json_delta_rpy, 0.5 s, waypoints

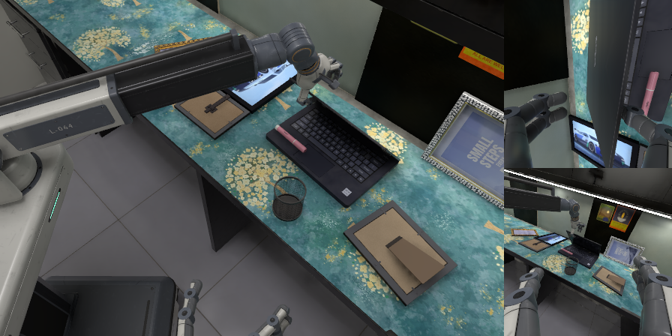R 575 -147 344, 46 87 -21, 87 -38 31, 126, tips 0 -75 146, 12 74 147, -12 74 147. L 789 461 189, 40 33 -85, -65 -55 -52, 58, tips 0 39 135, 12 -36 136, -12 -36 136. Camera 597 -303 908, 0 57 -82, 100 0 0

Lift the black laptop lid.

{"right": {"position": {"x": -0.1, "y": -0.1, "z": 0.0}}, "left": {"position": {"x": 6.3, "y": 5.4, "z": 9.7}, "rotation": {"roll": 0.1, "pitch": -0.2, "yaw": 0.0}, "grip": 0.32, "thumb": {"thumb_x": 0.0, "thumb_y": -6.8, "thumb_z": -2.0}, "index": {"index_x": 0.0, "index_y": -0.3, "index_z": 0.1}, "middle": {"middle_x": 0.0, "middle_y": -0.3, "middle_z": 0.1}}}
